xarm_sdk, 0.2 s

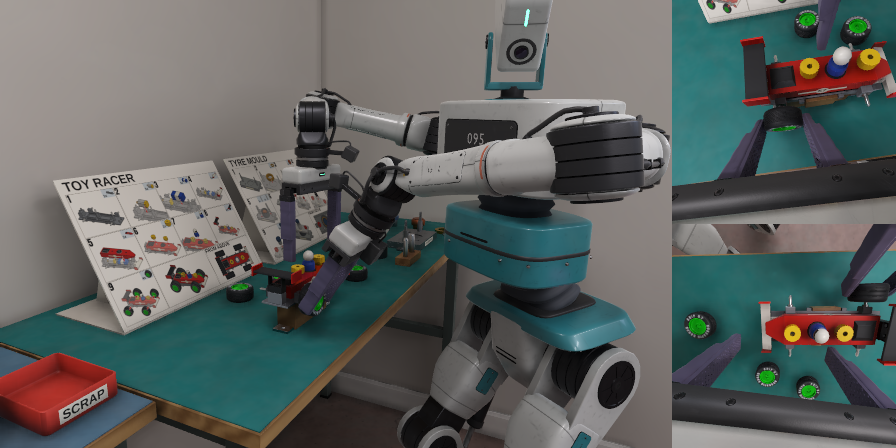R 420 -150 118, 0 0 -100, 87 50 0, 128. L 469 3 70, 34 -41 -85, -78 -63 0, 56. Base. Camera 765 764 392, -39 -89 -22, -92 40 1
right.set_servo_cartesian([420.1, -150.3, 117.6, 179.8, 0.2, 120.1])
right.set_gripper_position(850)
left.set_servo_cartesian([469.4, 3.2, 69.6, -179.7, -32.2, -51.3])
left.set_gripper_position(369)
base.move(0.0, 0.0, 0.0)

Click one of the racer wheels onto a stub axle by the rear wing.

right.set_servo_cartesian([420.1, -150.4, 117.6, 179.8, 0.2, 120.1])
left.set_servo_cartesian([473.7, -2.7, 69.7, -179.7, -32.2, -51.3])
left.set_gripper_position(305)
